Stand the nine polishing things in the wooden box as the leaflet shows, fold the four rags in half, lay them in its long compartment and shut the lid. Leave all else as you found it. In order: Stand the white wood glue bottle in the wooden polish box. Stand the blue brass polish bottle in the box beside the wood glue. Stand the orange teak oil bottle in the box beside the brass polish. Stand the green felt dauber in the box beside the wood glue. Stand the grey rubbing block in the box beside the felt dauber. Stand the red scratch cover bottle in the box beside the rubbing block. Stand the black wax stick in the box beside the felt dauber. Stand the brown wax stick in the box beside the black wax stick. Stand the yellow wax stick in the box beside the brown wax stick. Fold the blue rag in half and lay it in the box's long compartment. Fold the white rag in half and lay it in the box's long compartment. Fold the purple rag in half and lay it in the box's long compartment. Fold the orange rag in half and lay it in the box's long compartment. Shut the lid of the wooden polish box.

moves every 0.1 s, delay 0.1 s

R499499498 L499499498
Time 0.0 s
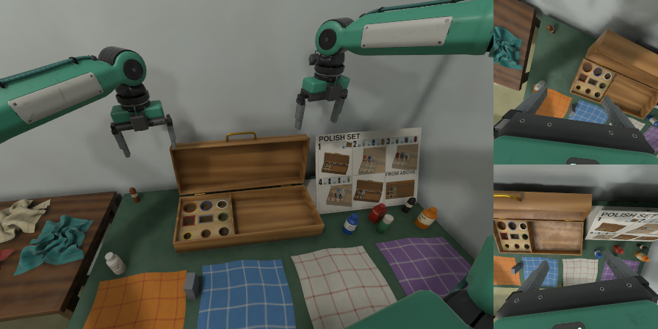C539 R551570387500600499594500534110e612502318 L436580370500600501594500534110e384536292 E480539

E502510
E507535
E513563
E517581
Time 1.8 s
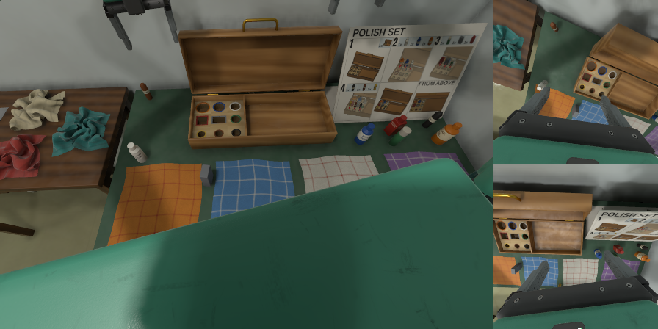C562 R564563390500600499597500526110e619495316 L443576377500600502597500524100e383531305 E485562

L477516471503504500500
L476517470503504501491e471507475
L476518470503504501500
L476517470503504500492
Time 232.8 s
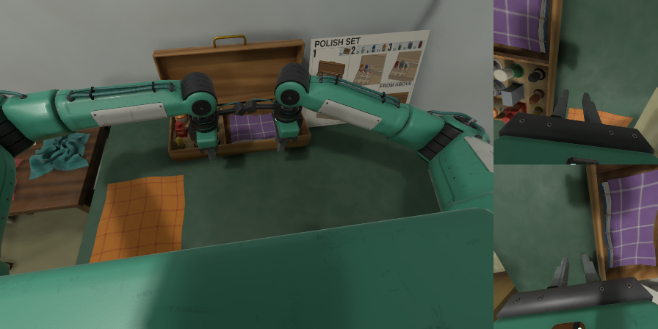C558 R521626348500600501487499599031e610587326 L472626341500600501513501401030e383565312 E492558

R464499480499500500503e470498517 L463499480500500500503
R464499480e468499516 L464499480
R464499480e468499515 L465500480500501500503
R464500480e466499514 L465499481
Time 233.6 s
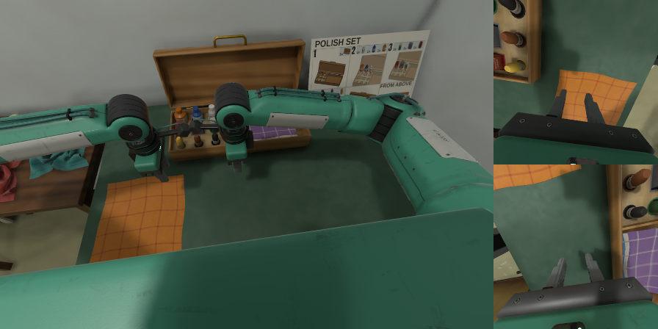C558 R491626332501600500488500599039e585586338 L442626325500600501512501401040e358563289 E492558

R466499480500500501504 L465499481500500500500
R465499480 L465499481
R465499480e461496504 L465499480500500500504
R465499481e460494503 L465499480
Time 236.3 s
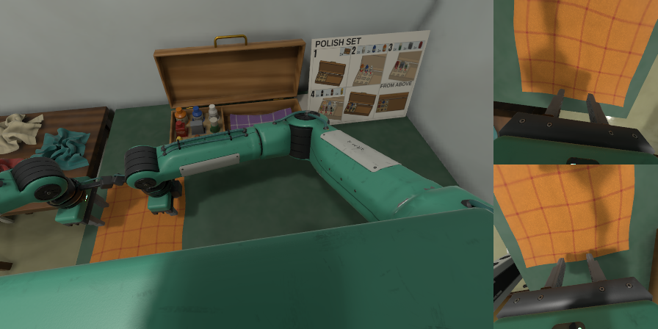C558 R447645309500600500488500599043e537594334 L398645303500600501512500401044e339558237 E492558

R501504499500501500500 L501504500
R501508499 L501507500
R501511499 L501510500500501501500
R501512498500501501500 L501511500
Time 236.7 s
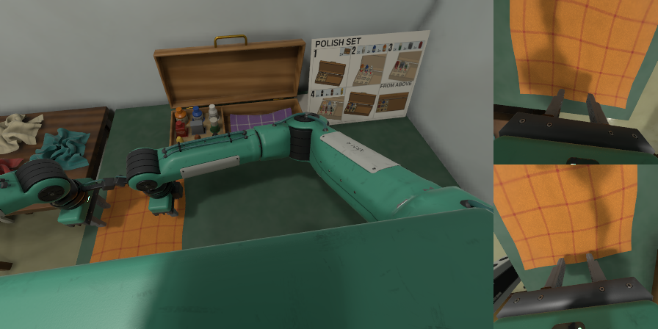C558 R447648308500600500489500599043e537595333 L398648303500600500511500401044e339559238 E492558

R502511498 L501510500500501500500e501500508
R502508499500501500500 L500508500e501500506
R501505499 L500505500
R500502499
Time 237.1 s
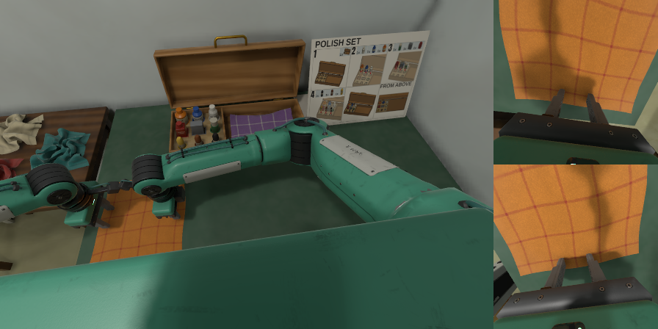C558 R447653308500600500490500600043e538597332 L397653303500600500510500400044e340560240 E492558

hold
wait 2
R501500500 L501499500
R501501500 L501501500
R501502499
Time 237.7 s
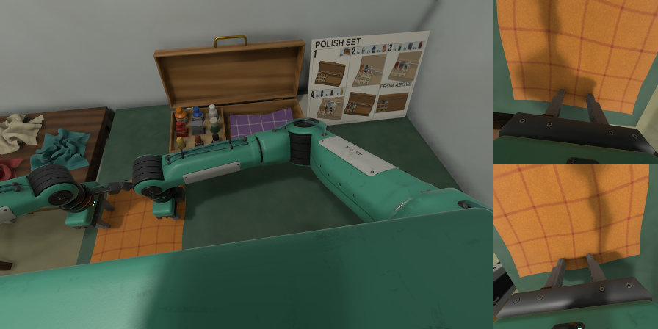C558 R447653308500600500490500600043e538598332 L397653303500600500510500400044e340560240 E492558

R501502499 L501501499
R501502499 L501502499
hold
R501502499500500500490 L501502499499500500490
R501502499500500500490 L501502499499500500490
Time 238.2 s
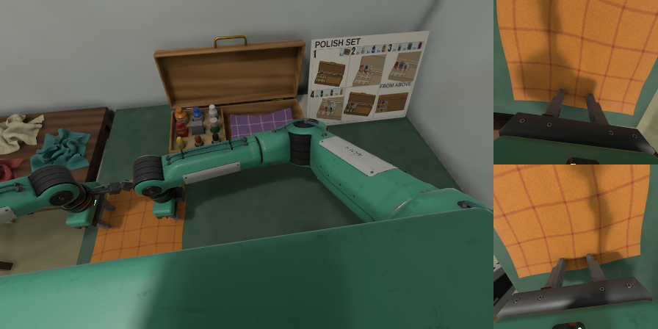C558 R447654308500600500490500600043e537598332 L397653304500600501510501401044e340560241 E492558

hold
R501502499500500500503
R501502499500500500493 L501501498499501500490
R501502499500500500490 L501501498499501500490
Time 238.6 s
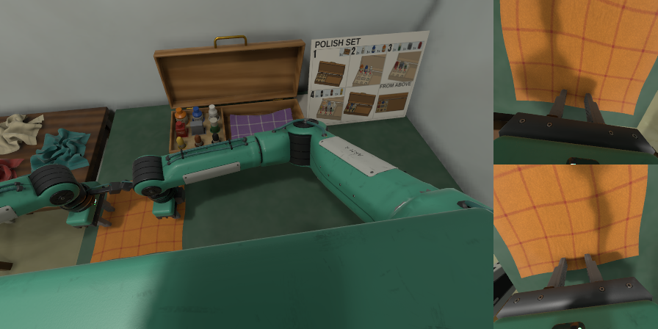C558 R447654308500600500490500600036e537598332 L397653304499600500510500400035e340560241 E492558

L501502498499500500490
L501502497499499500503
R502501500500500500492 L501502497499500499493
L500501498500500499490
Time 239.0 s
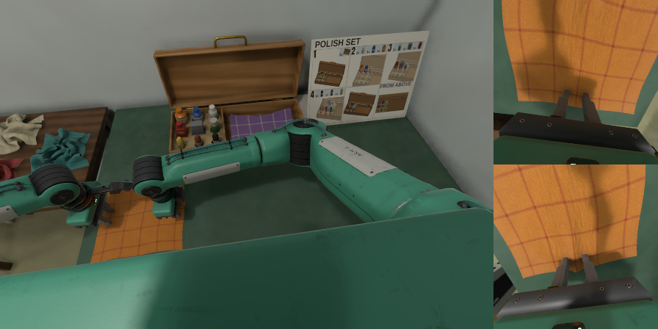C558 R447654308500600500490500600020e537598332 L397653304499600500510500400029e340560241 E492558

R501502500 L500501498500500500490
L501502498499500500490
R501499499 L501499499500500500500
hold
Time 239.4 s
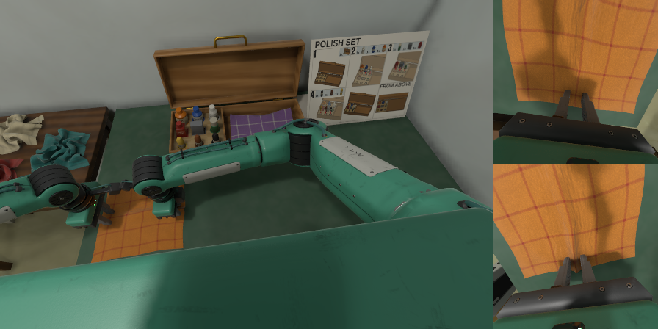C558 R447654308500600500490500600019e537598332 L397653304500600500509500400020e340560240 E492558

R501500499500500500503
hold
hold
L501499499500500500524
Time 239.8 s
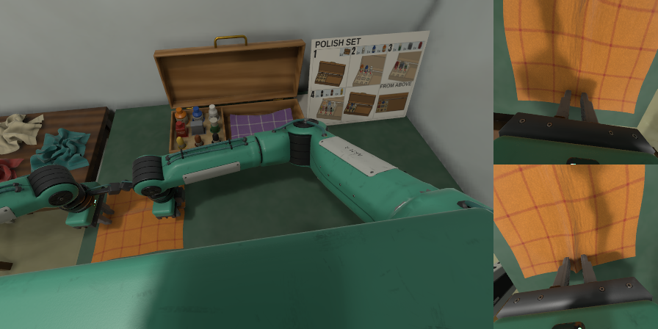C558 R447653308500600500490500600022e537598331 L397653303500600501509501400019e340560240 E492558

L501498499
hold
hold
L501500499
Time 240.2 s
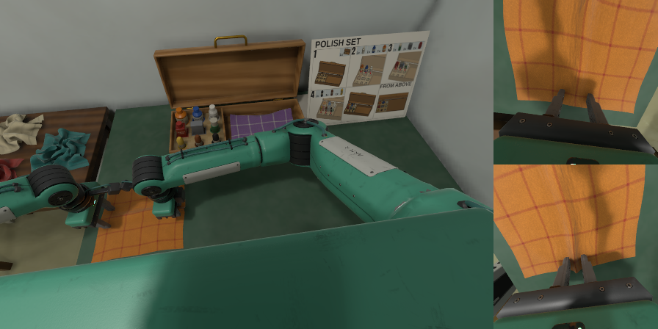C558 R447653308500600500490500600022e537598331 L398653303500600501509501400043e340560240 E492558

L501502499
hold
L501501499
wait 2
R501500500
R501501500
L501502499
hold
R501502500
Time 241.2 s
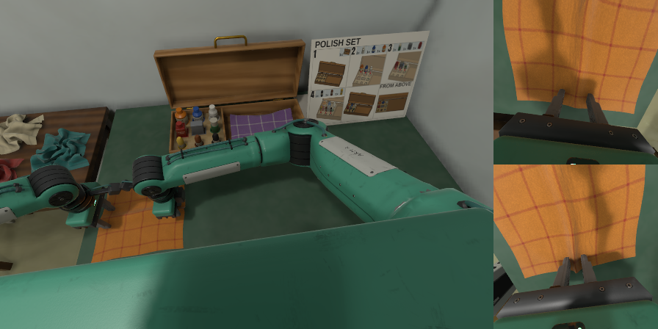C558 R447654308500600500490500600022e537598332 L397653304500600501509501400043e340560240 E492558

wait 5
L501501499500500500490
L501501499500500500490
R501501500 L501502499
hold
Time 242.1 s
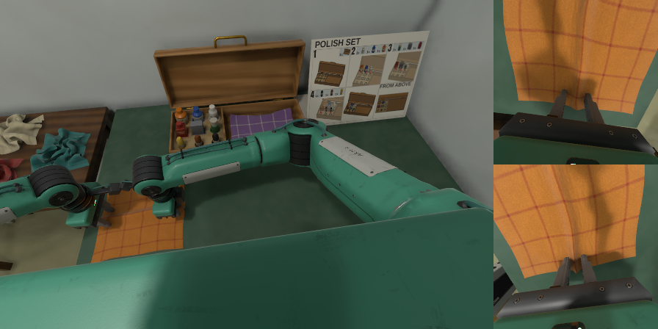C558 R447654308500600500490500600022e537598332 L397653304500600501509501400034e340560240 E492558

R501502500 L501502499500500500491
hold
L501501499500500500490
hold
L501502499
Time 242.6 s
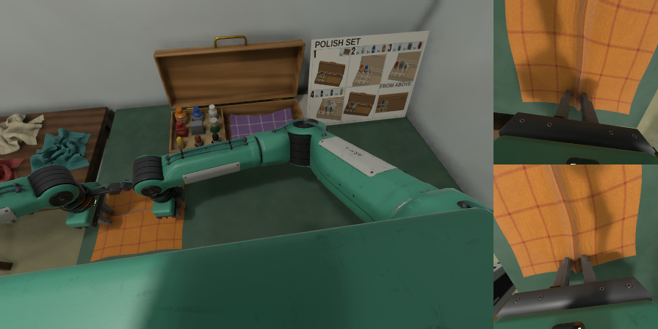C558 R447654308500600500490500600022e537598332 L397653303500600501509501400020e340560241 E492558

hold
R501501500500500500490 L501502499500500500490
R501501500500500500490 L501502499500500500490
R501502499
R501502499
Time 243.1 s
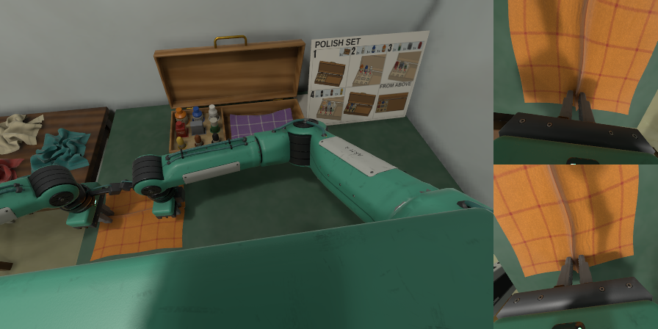C558 R447654308500600500490500600013e537598332 L397653303500600501510501400012e340560240 E492558

R501502499500500500494 L500502499499500499494
R501502499500500500494 L500502499499500499494
L500502500500500500500
hold
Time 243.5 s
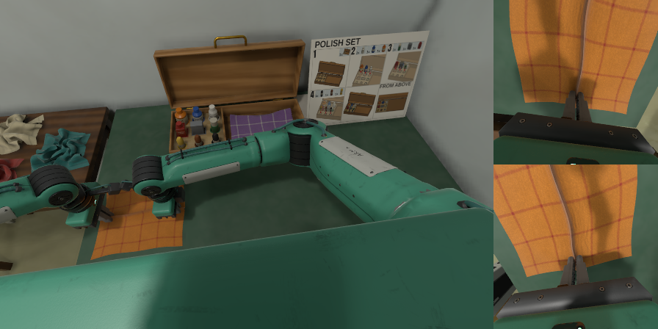C558 R447654308500600500490500600004e537598332 L397653303500600500510500400004e339560241 E492558

hold
L500501500
hold
L500502500
R501501500
hold
R501502500
hold
L500501500
hold
L500502500
hold
hold
hold
hold
hold
hold
L500501500
hold
L500502500
hold
hold
hold
hold
hold
hold
L500501500
hold
L500502500
hold
hold
hold
hold
hold
hold
L500501500
hold
L500502500
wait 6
L500501500
hold
L500502500
hold
hold
hold
R501499500 L500499500
R501496500 L500496500
R501491499500500501495 L501491500
R501486498 L502486499
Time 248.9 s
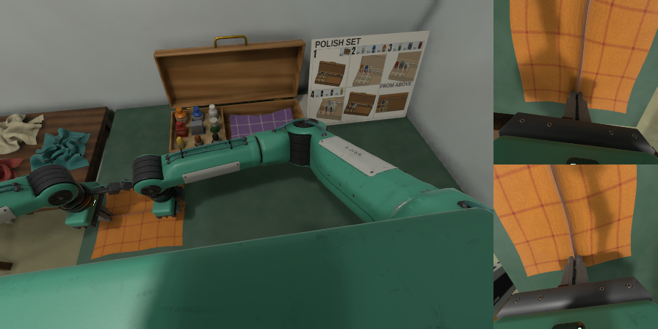C558 R447653308501600500490501600003e537598331 L397653303500600500510500400003e340560240 E492558

R501483499 L501482499
R501480499 L500480499
R501478499 L501479499
R500477499 L501477500
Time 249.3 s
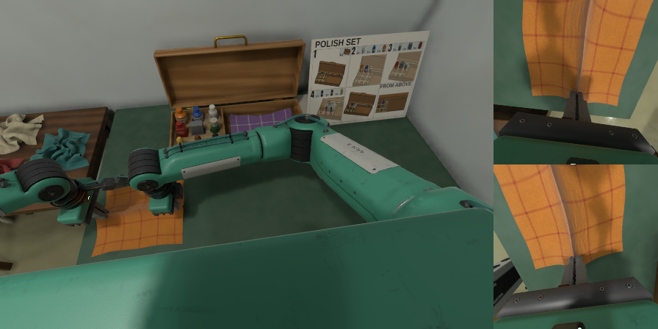C558 R447646308500600500490500600003e537595333 L397646303500600500510500400003e339558237 E492558

R501478499 L501477500
R501477499 L501477499
R501477499 L501478499
R500478499 L501478499
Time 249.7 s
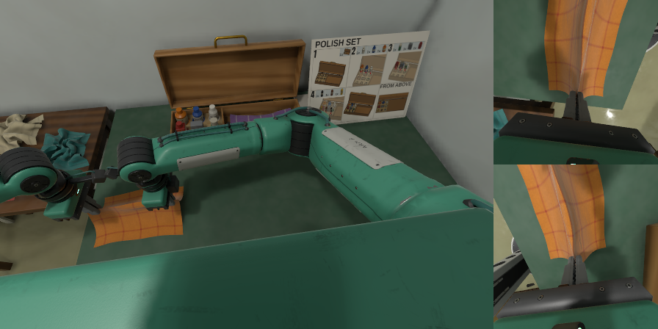C558 R447636308500600500490500600003e536591335 L397636303500600501509501400003e339556235 E492558

R501478499 L501478500
R501479499e497481507 L501479500
R501482500e498476509 L502482499
R501485500e498480507 L502485499
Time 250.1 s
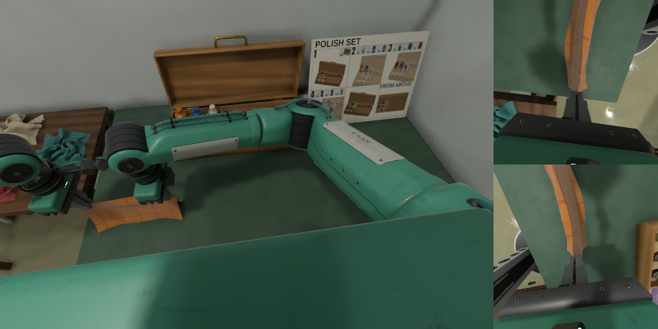C558 R447626308500600500490500600003e535582338 L397626303500600501510501400003e339553232 E492558

R501489499 L501489499
R501493499 L501492499
R501496499
hold
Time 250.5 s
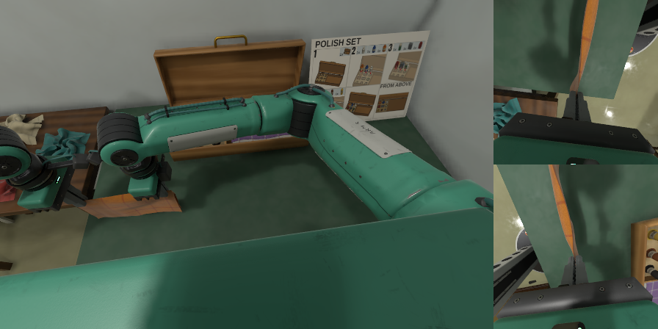C558 R447622308500600500490500600003e534579339 L398622303500600500509500400003e339553232 E492558

hold
L501499500
hold
hold
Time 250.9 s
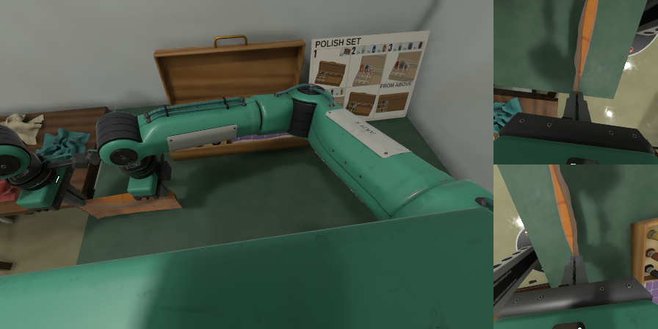C558 R447622308500600500490500600003e534579339 L398621303500600500510500400003e339553232 E492558

hold
R501500499
hold
hold
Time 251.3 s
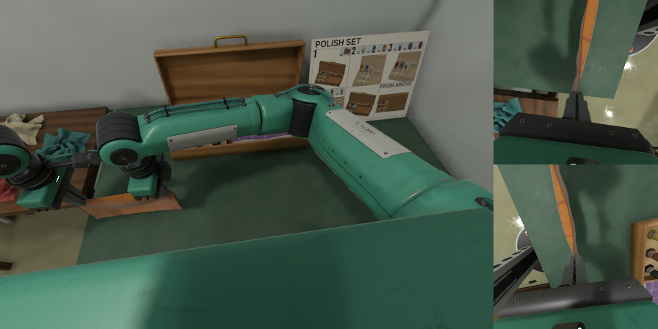C558 R447622308500600500490500600003e534580339 L398621303500600500510500400003e339553232 E492558

hold
hold
hold
hold
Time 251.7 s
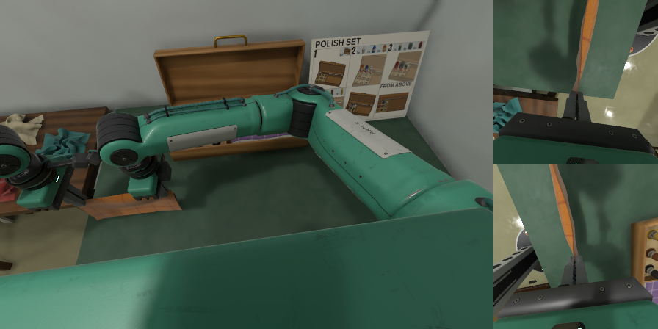C558 R447622308500600500490500600003e534580339 L398621303500600500510500400003e339553232 E492558

hold
hold
hold
hold
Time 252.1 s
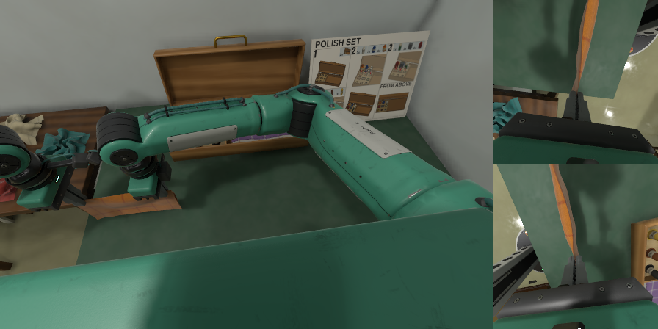C558 R447622308500600500490500600003e534580339 L398621303500600500510500400003e339553232 E492558

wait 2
R504499500 L504499500
R508499501 L507499501
R512499503 L512499503
R515499504 L516499504500499500500
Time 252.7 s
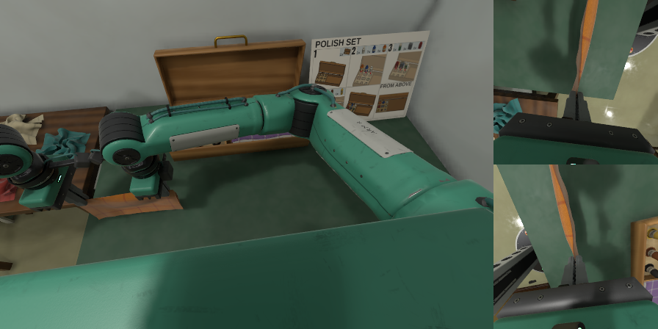C558 R449622309500600500490500600003e536580339 L399621304500600500509500400003e339553233 E492558

R520499506501499500500 L520499505
R524499506 L523499506e504503528
R526499507 L525499507e505501531
R526499508 L526498507e506503531
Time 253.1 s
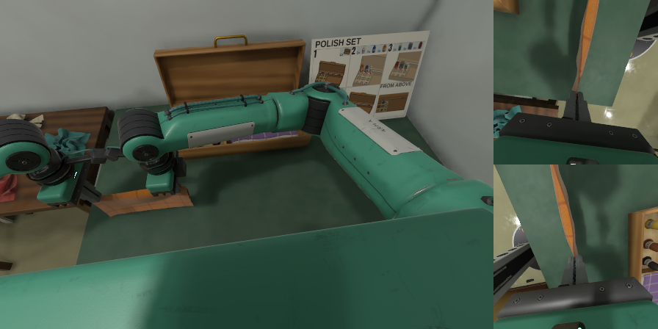C558 R457622311500600501489499599003e544580341 L407621306500600500510500401003e340555243 E492558

R526499508 L527499507500499500500e507508531
R526499508 L526499507e509506532
R526499508500499500500 L526499507e510504532
R526499508 L526499507e511506531
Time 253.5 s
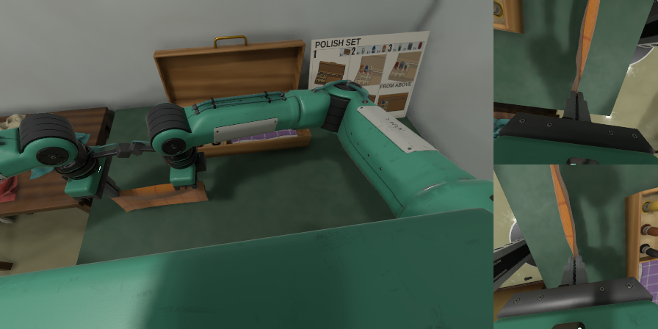C558 R469622316500600501489499599003e559580343 L419621310500600500511500401003e343557260 E492558

R526499507 L526499507500499500500
R526499507 L526499507
R526499508500499500500 L527499507
R526499508 L527499507
